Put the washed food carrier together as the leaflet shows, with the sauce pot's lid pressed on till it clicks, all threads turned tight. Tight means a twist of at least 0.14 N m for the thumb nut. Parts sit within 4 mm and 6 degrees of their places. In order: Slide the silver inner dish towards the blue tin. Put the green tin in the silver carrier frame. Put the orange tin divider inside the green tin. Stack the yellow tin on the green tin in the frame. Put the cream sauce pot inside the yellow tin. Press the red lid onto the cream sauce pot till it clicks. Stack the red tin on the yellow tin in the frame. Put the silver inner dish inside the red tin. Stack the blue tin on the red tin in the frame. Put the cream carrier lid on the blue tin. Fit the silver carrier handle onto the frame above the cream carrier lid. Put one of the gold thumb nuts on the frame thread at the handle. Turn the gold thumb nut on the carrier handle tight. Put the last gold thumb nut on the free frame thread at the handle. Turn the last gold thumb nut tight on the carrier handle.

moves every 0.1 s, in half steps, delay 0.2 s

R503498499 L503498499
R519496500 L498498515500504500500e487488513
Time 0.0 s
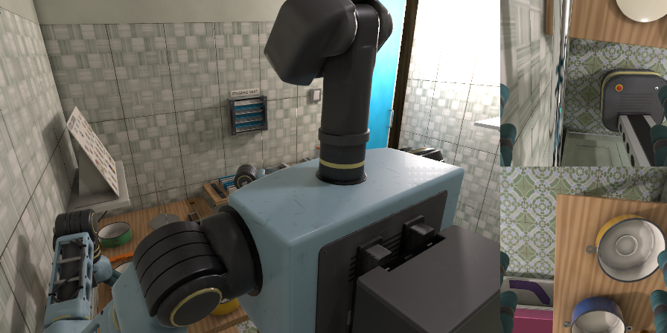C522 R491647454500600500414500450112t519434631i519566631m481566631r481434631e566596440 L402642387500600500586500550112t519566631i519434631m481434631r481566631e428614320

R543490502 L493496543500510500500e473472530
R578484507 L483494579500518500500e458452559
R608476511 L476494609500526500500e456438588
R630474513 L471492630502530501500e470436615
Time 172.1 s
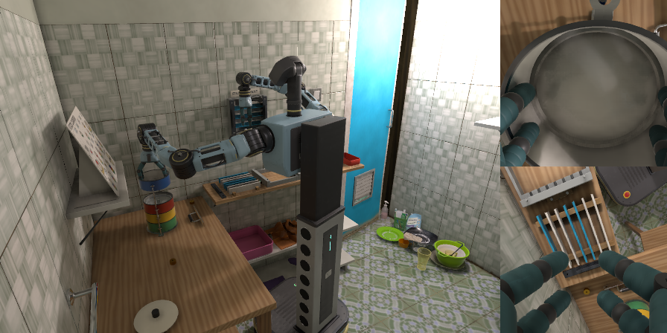C522 R489594642500600499508499400022t519481631i519519631m481519631r481481631e558559669 L377638575494600498597507521096t518566631i519454633m481454633r481565630e430603521

L503510499
L504512500
L504512500
L505510499
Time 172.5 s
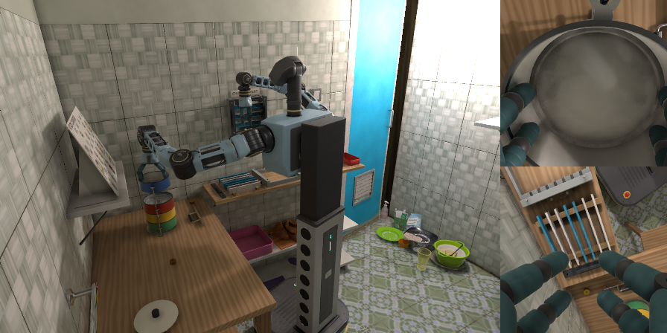C522 R489594642500600499508499400022t519481631i519519631m481519631r481481631e558559669 L377641575494600497597506521096t518566631i519454633m481454633r481565630e430604521

L504506498
L503502499
hold
L504498500
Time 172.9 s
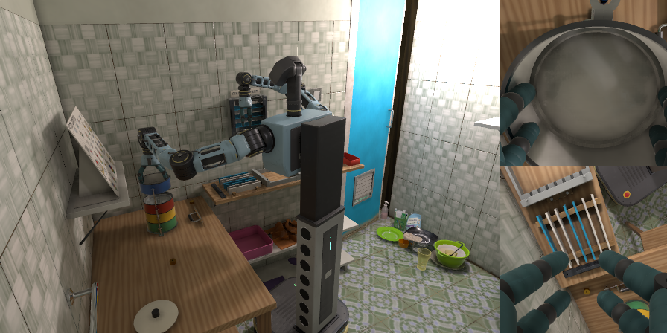C522 R489594642500600499508499400022t519481631i519519631m481519631r481481631e558559669 L377643575494600497597506521096t518566631i519454633m481454633r481565630e430605521

hold
hold
hold
L504514500502500501500
L506532501
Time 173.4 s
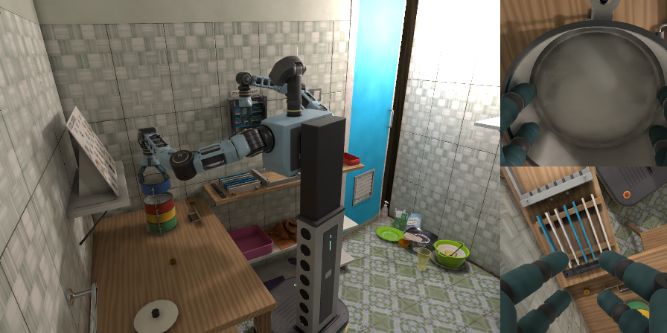C522 R489594642500600499508499400022t519481631i519519631m481519631r481481631e558559669 L377643575494600497597506521096t518566631i519454633m481454633r481565630e430605521

L507552500
L505562499
L505554499
L504538500
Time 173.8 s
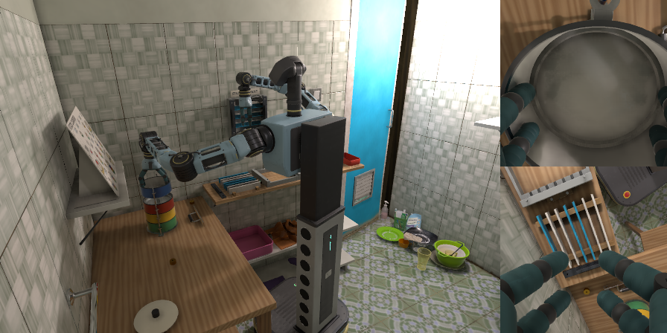C522 R489594642500600499508499400022t519481631i519519631m481519631r481481631e558559669 L377650575494600498597506521096t518566631i519454633m481454633r481565630e431607520

L504522500
L504512500
hold
hold
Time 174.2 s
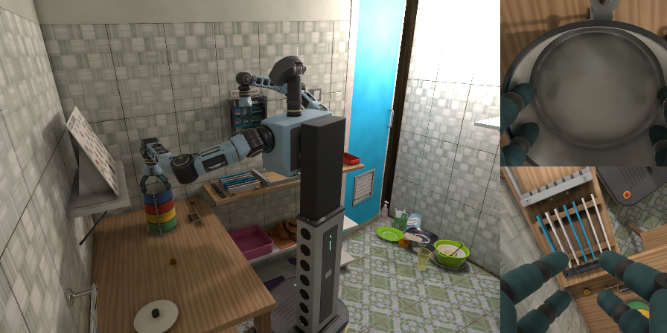C522 R489594642500600499508499400022t519481631i519519631m481519631r481481631e559559670 L377656575494600498597506521096t518566631i519454633m481454633r481565630e432608519

hold
Lt501504497i500500498m500499498r500493500
Lt501488500i500506498m500505498r500487501
L503496499i500507498m500506498r500486501
L503494499t501486500i500510499m500509499r500487500
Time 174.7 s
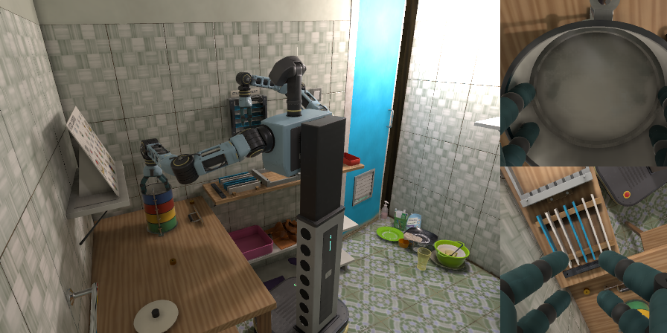C522 R489594642500600499508499400022t519481631i519519631m481519631r481481631e558559670 L377656575494600497597506521095t518566631i519454632m481454632r481563630e432608519

L505482499t500488500i500512500m500511500r500488500
L509468501t500488500i500512500m500512500r500488500
L517444503t500487500i500511500m500512500r500488500
L532428505t500488500i500505500m500505500r500488500
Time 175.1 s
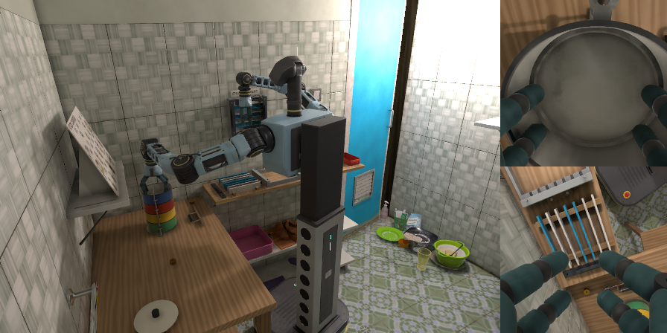C522 R489594642500600499508499400022t519481631i519519631m481519631r481481631e558559669 L378655575494600498597506521067t519549631i519466631m481464631r481547631e432608519

L567426512500496500500t500488500i500504500m500505500r500488500
L601436519500490500500t500488500m500503500r500488500
L628448521501484498500t500495499i500510498m500510498r500491499e508478463
L637458512501482498500t500482496i500528490m500529490r500473492
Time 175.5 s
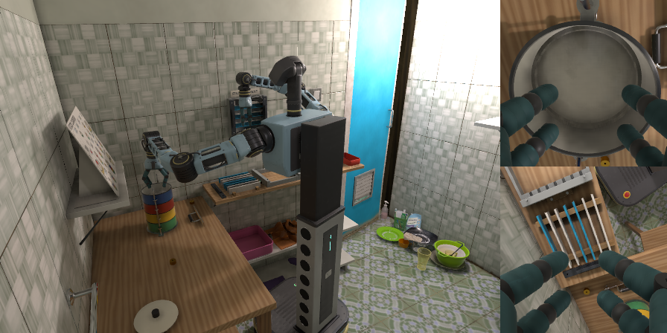C522 R489594642500600499508499400022t519481631i519519631m481519631r481481631e558559669 L383645576494600498597507522044t519534631i519473631m481472631r481534631e432605516

L634472487500482496500t500496500i500505499m500506499r500494499
L621488458500482496500t500485496i500515494m500516494r500479493
L589506425500480496500t500505502i500484504m500485504r500510503
L559522402500478496500i500486504
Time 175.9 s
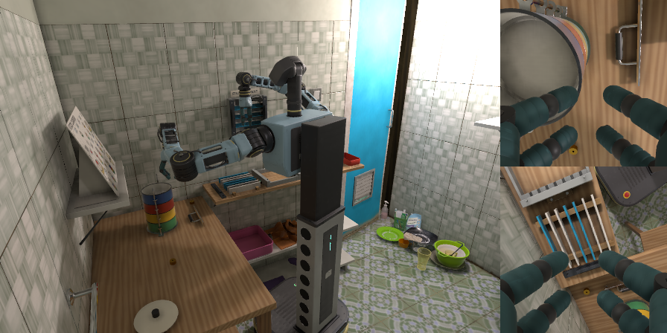C522 R489594642500600499508499400022t519481631i519519631m481519631r481481631e558559669 L404638577493600498595507531017t519521630i519489627m481488627r481517628e435599507

L531532390500480496500r500513504
L513536384500482496500
L505538384502484497500e580400445
L500538383502486497500
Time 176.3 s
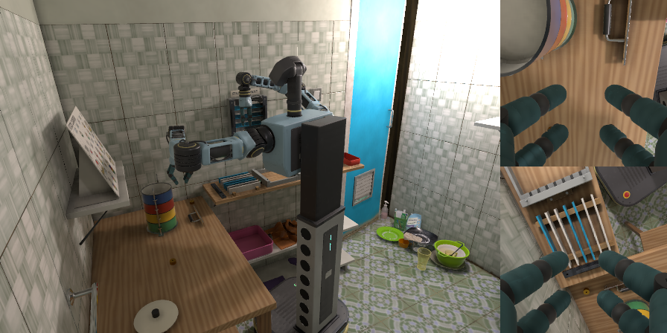C522 R489594642500600499508499400022t519481631i519519631m481519631r481481631e558559669 L412642562495600497591506541033t519525631i519476631m481477631r481524631e445580492

L500538383501486498500
L501540382501486498500
L501540382500486500500
L500540383500486500500
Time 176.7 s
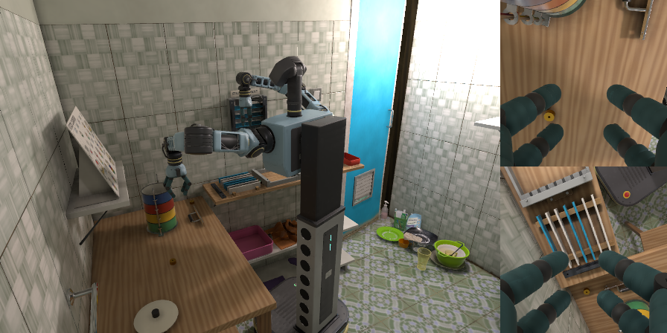C522 R489594642500600499508499400022t519481631i519519631m481519631r481481631e558559669 L412649544497600498587504548035t519526631i519475631m481475631r481525631e457568485

L498538382500486500500
L499538385500486500500
L498538382500486500500
L500540383498486499500
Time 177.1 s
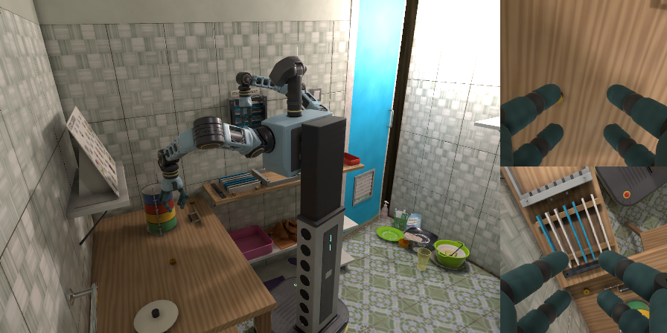C522 R489594642500600499508499400022t519481631i519519631m481519631r481481631e558559669 L411655525498600499583503555035t519526631i519475631m481475631r481525631e465563482

L500540383498486499500
L500540383498486499500
L500538383500486500500
L500538383500486500500
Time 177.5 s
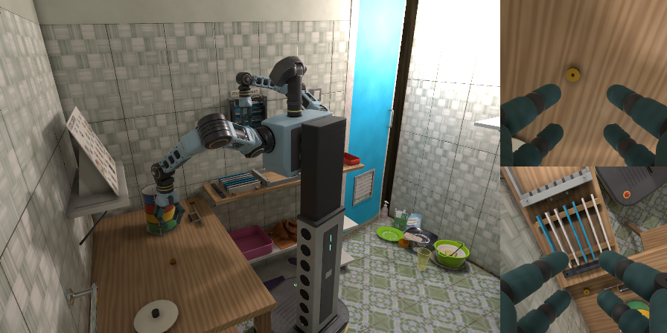C522 R489594642500600499508499400022t519481631i519519631m481519631r481481631e558559669 L411662507498600499579502562035t519526631i519475631m481475631r481525631e469563481

L500538383500486500500
L500540383500488500500
L500540383500486500500
L499540385500486500500
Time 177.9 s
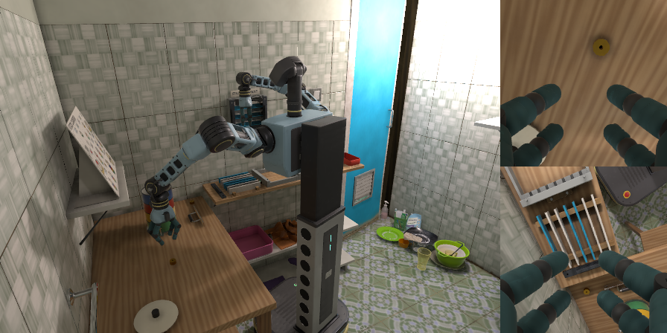C522 R489594642500600499508499400022t519481631i519519631m481519631r481481631e558559669 L410668491499600499574501567035t519526631i519475631m481475631r481525631e470565479

L499540385500486500500
L499540385497486501500
L499540385497488501500
L500538383497488501500
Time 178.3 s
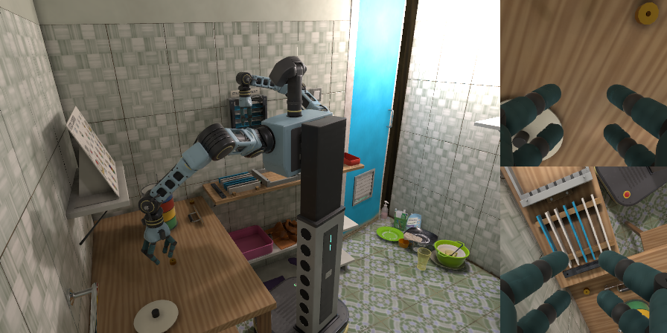C522 R489594642500600499508499400022t519481631i519519631m481519631r481481631e558559669 L409675472500600500569500572035t519526631i519475631m481475631r481525631e469571477

L500538383500486500500
L499538385500486500500
L498534398500488500500
Re498498499 L496528418499490502500e472578511
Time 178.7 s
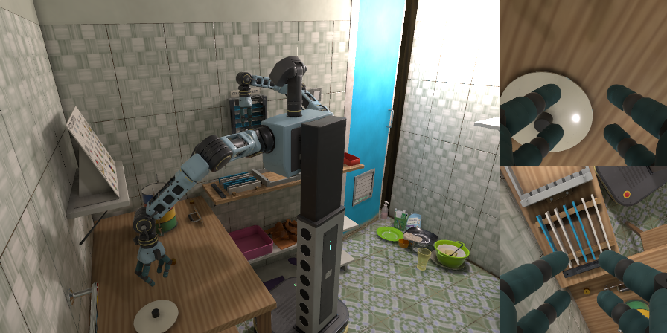C522 R489594642500600499508499400022t519481631i519519631m481519631r481481631e558559669 L409682451500600501563500578035t519526631i519475631m481475631r481525631e465584476

L497516447
hold
hold
hold
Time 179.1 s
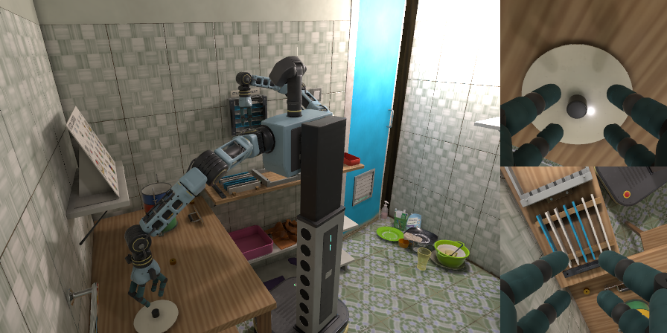C522 R489594642500600499508499400022t519481631i519519631m481519631r481481631e559559670 L408687438500600501559499581035t519526631i519475631m481475631r481525631e461593478

hold
hold
hold
hold
L503498502
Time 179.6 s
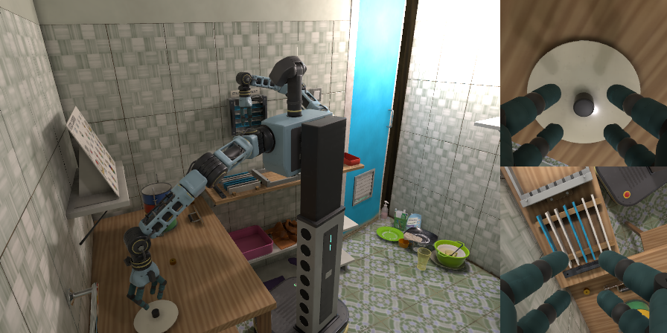C522 R489594642500600499508499400022t519481631i519519631m481519631r481481631e558559669 L408687438500600500558500581035t519526631i519475631m481475631r481525631e461594478

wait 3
L502518501e496526502
L502538501498500499500e500552504
L502550501e506574506
L502550501e508580510
L502544501e503576514
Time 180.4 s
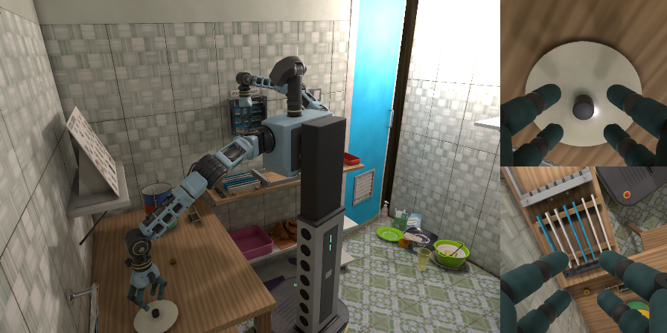C522 R489594642500600499508499400022t519481631i519519631m481519631r481481631e558559669 L408690438500600500558500581035t519526631i519475631m481475631r481525631e462600478

L503538502e497564517
L505526503e494544513
hold
L503504502500500500500
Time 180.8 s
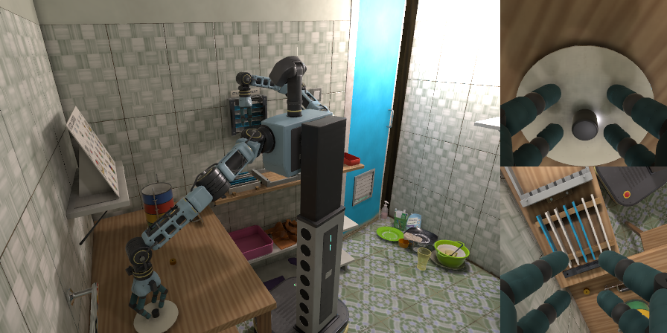C522 R489594642500600499508499400022t519481631i519519631m481519631r481481631e558559669 L408698437500600500558500581035t519526631i519475631m481475631r481525631e462610480

hold
hold
hold
hold
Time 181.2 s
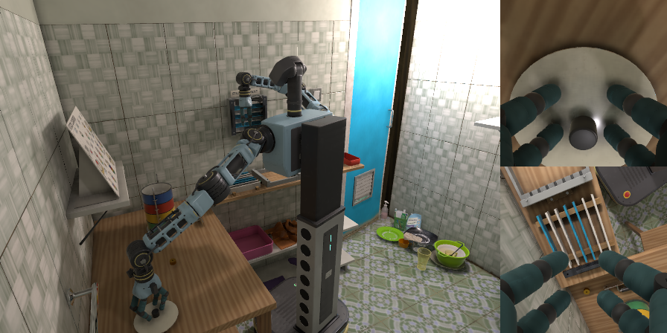C522 R489594642500600499508499400022t519481631i519519631m481519631r481481631e558559670 L408699438500600500559500581035t519526631i519475631m481475631r481525631e462611481

Lm500508502r500492502
Lm500517495r500482495
Lm500518495
Lm500517494r500483494
Lm500517493r500483493
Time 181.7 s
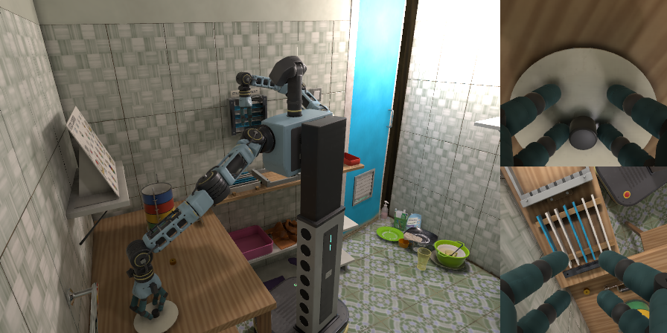C522 R489594642500600499508499400022t519481631i519519631m481519631r481481631e558559669 L408699438500600500559500581035t519526631i519475631m481483630r481517631e462611481

hold
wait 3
L503484502
L505470508e524480479
L506448532e547454461
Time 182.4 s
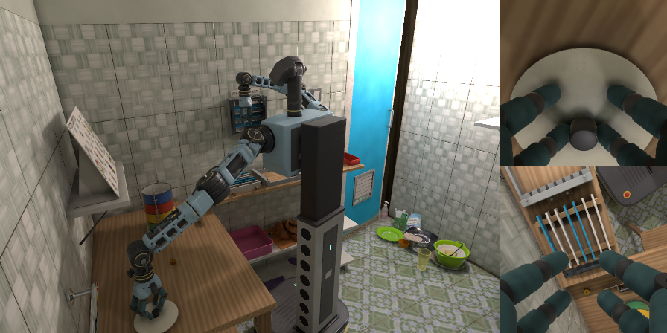C522 R489594642500600499508499400022t519481631i519519631m481519631r481481631e558559670 L408699438500600500558500581035t519526631i519475631m481483630r481517630e462611481

L508432561500502500500e563438454
L506418590500504500500e570418458
L507414612500506500500e557416467
L509416625500506500500
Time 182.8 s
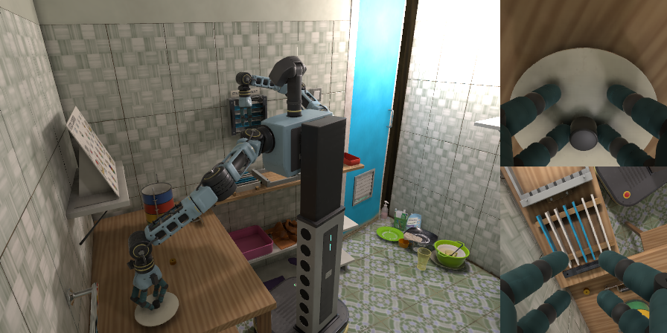C522 R489594642500600499508499400022t519481631i519519631m481519631r481481631e558559670 L408692443500600500559500581035t519526631i519475631m481483630r481517630e468605476

L509420629500506500500
L509424629503506499500
L510424627503506499500
L510424627503506499500
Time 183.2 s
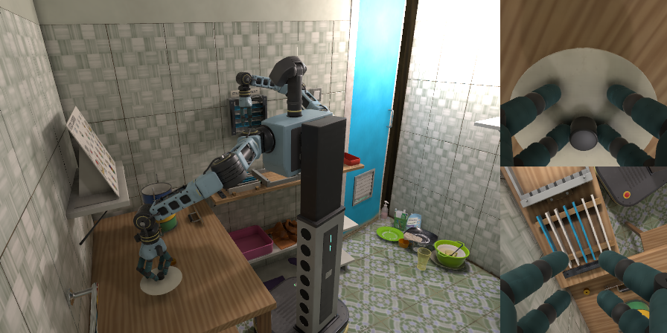C522 R489594642500600499508499400022t519481631i519519631m481519631r481481631e558559669 L409677465500600499562501579035t519526631i519475631m481483630r481517630e479590471

L512424628503506499500
L512424628503506499500
L512424628503506499500e493486503
L510424627501506498500e486492503
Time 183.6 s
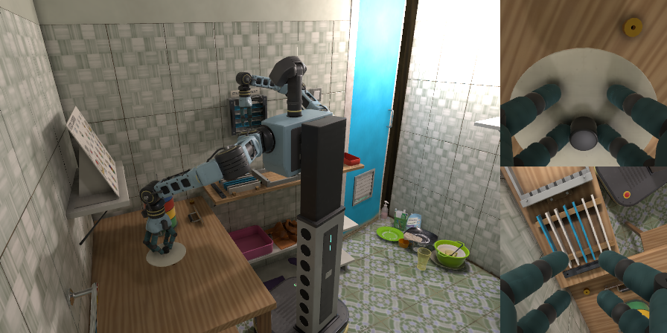C522 R489594642500600500508499400022t519481631i519519631m481519631r481481631e558559669 L410667482500600499564501577035t519526631i519475631m481483630r481517630e481585470

L510424627501506498500e475496506
L510424627501506498500e464498509
L510424627503506499500e455504513
L509424629503506499500
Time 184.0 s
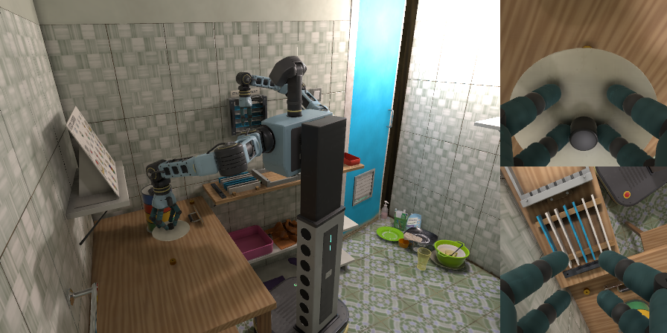C522 R489594642500600500508500400022t519481631i519519631m481519631r481481631e558559669 L412653505500600499567501574035t519526631i519475631m481483630r481517630e479583471

L510424627
L510424627503506499500
L508426626500506500500
L505434631500506500500
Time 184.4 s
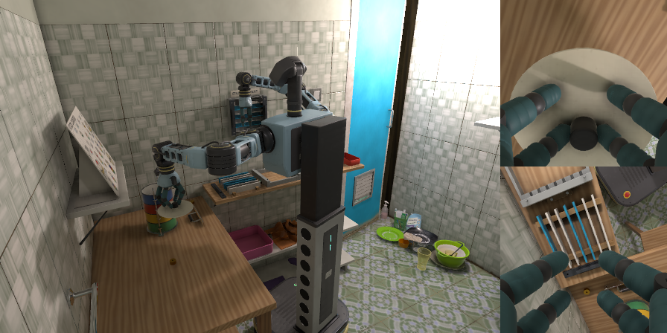C522 R489594642500600500508500400022t519481631i519519631m481519631r481481631e558559669 L413641525500600499569500572035t519526631i519475631m481483630r481517630e470583474

L500446635500506500500
L495466640503506499500
L487484642503506499500
L474502641503506499500
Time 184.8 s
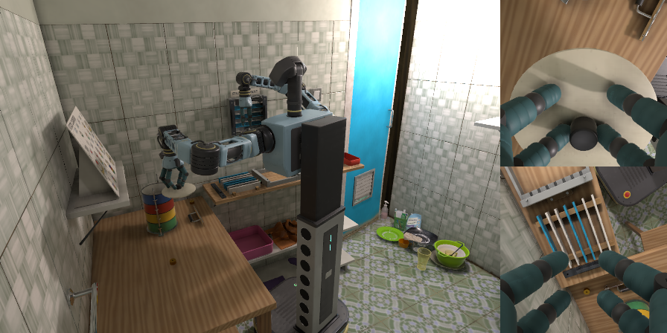C522 R489594642500600500508500400022t519481631i519519631m481519631r481481631e558559669 L413632547500600499571500570035t519526631i519475631m481483630r481517630e454585483

L459510634502506501500
L434510617502506501500
L409502597502508501500e429524614
L386490569e442514608
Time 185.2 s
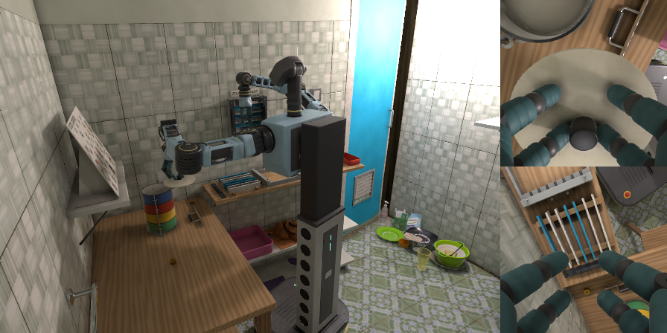C522 R489594642500600500508500400022t519481631i519519631m481519631r481481631e558559669 L407633568501600499574500568035t519526631i519475631m481483630r481517630e438590500

L373484545501506503500e455504601
L374490527501506503500
L386506515500506504500
L419532507
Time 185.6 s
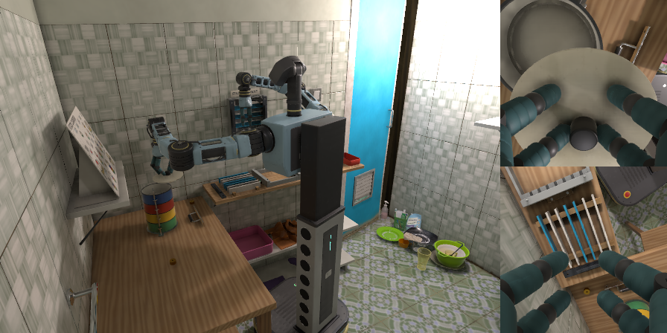C522 R489594642500600500508500400022t519481631i519519631m481519631r481481631e558559669 L388632578502600500576498565035t519526631i519475631m481483630r481517630e430592517

L450552502
L476560497
L491554495
L499534495
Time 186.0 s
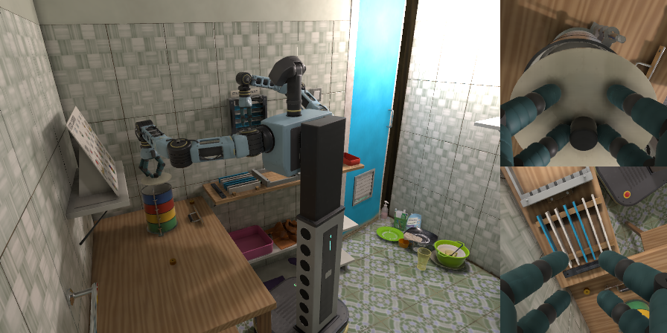C522 R489594642500600500508499400022t519481631i519519631m481519631r481481631e559559669 L377639580501600500577499564035t519526631i519475631m481483630r481517630e428594524

L502516497
L503504499
hold
hold
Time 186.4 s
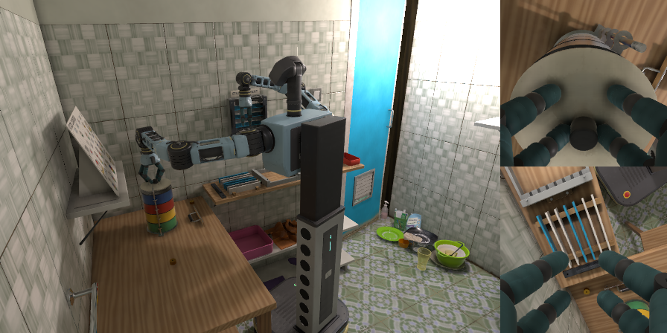C522 R489594642500600499508499400022t519481631i519519631m481519631r481481631e559559669 L376643580500600500577500564035t519526631i519475631m481483630r481517630e428595524

hold
hold
hold
L504496498
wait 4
L503500499
L503504499
L503508499
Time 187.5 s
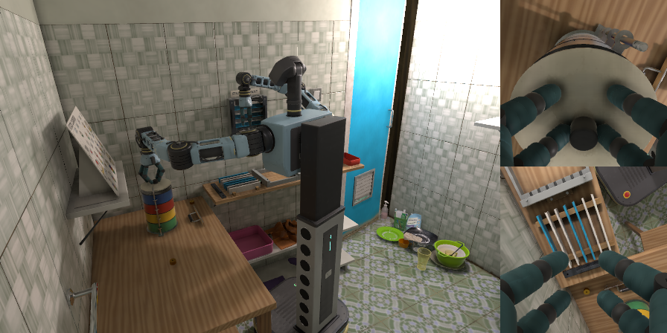C522 R489594642500600499508499400022t519481631i519519631m481519631r481481631e559559669 L376643579500600500577500564035t519526631i519475631m481483630r481517630e428595523

L504510498501500498500
L504510498
L503512499
L503512499
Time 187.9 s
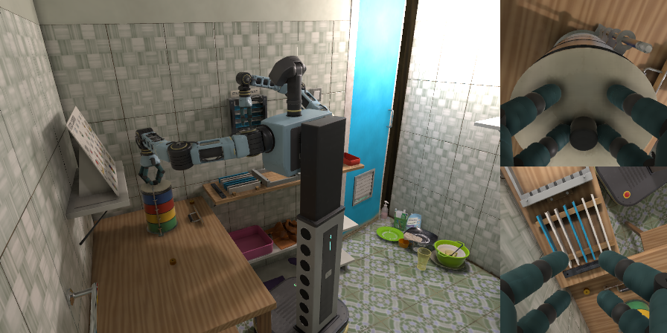C522 R489594642500600499508499400022t519481631i519519631m481519631r481481631e559559669 L376645579501600500577499564035t519526631i519475631m481483630r481517630e429596523

L504512500
L504510500
L504508500
L503504499
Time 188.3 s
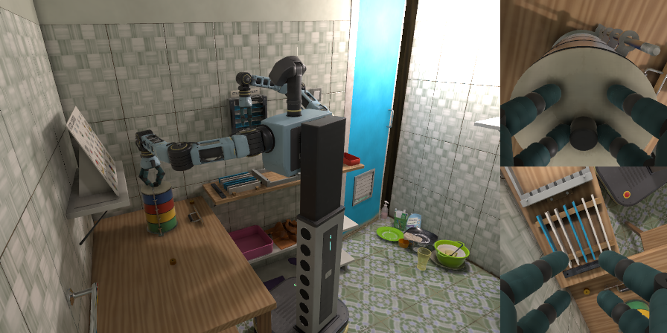C522 R489594642500600499508499400022t519481631i519519631m481519631r481481631e559559669 L376647579501600500577499564035t519526631i519475631m481483630r481517630e429596523

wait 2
Lm500512495r500487495
L503494499m500504499r500496499
L507482500t500501500i500499500m500499500r500501500
L515466502t500504500i500496500m500497500r500503500
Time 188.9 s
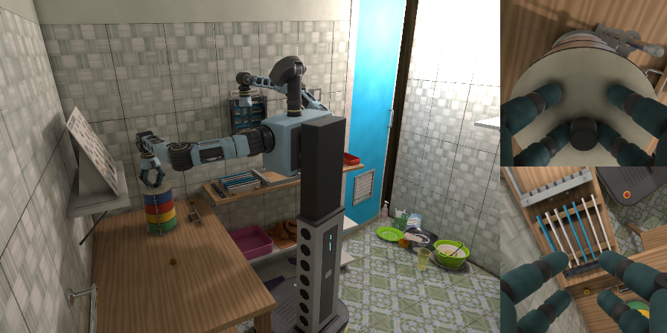C522 R489594642500600499508499400022t519481631i519519631m481519631r481481631e558559669 L376648579501600500577499564035t519526631i519475631m481483630r481518630e429597523

L548460506499504502500t500503500i500497500m500496500r500504500
L585460509499508502500t500501500
L618470513500510500500
L635480511500510500500m500494500r500506500
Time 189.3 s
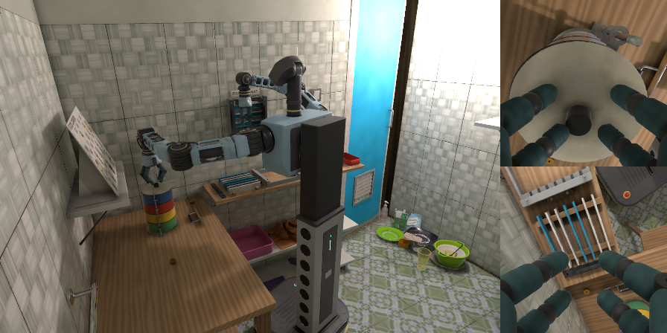C522 R489594642500600499508499400022t519481631i519519631m481519631r481481631e559559669 L382643580500600500578500562040t519528631i519472631m481479631r481521631e429595520

L643492514499510497500
L642504516499512497500m500495500r500505500
L634524518499514497500
L620546518501514498500
